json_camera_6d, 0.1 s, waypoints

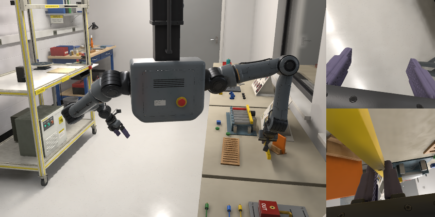R 584 186 1806, 16 40 91, -98 -5 19, 16. L -264 172 2071, 47 73 50, 68 6 -73, 94. Base. Camera 1657, 0 -95 -31
{"right": {"position": [0.584, 0.186, 1.806], "rotation": [-0.118, 0.917, -0.380, -0.981, -0.047, 0.190], "gripper": 0.016}, "left": {"position": [-0.264, 0.172, 2.071], "rotation": [0.564, -0.685, 0.462, 0.678, 0.064, -0.732], "gripper": 0.094}, "base": [0.000, 0.000, 0.000]}

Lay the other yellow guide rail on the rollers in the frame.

{"right": {"position": [0.574, 0.103, 1.847], "rotation": [-0.119, 0.916, -0.384, -0.983, -0.053, 0.178], "gripper": 0.000}, "left": {"position": [-0.264, 0.170, 2.071], "rotation": [0.564, -0.685, 0.461, 0.678, 0.065, -0.732], "gripper": 0.094}, "base": [0.000, 0.000, -0.001]}
